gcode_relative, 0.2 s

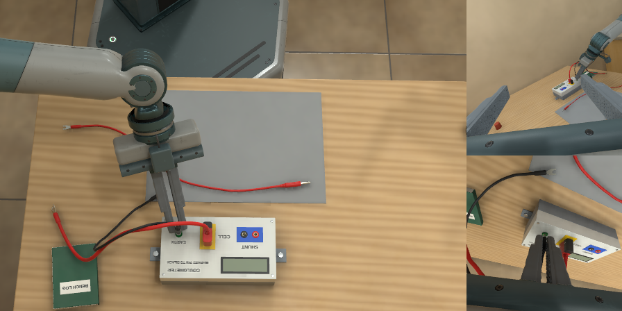R 604 -471 862, 58 -25 -77, 39 92 -1, 8. L 558 78 1102, 37 -92 -7, -92 -36 -16, 128. Camera 912 -635 1997, -28 25 -93, 63 77 2

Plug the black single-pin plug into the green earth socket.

T1 G91 G1 X-0.2 Y0.1 Z-5.0 A0.0 B0.0 C0.0 S0.0
T2 G91 G1 X-0.2 Y0.4 Z0.1
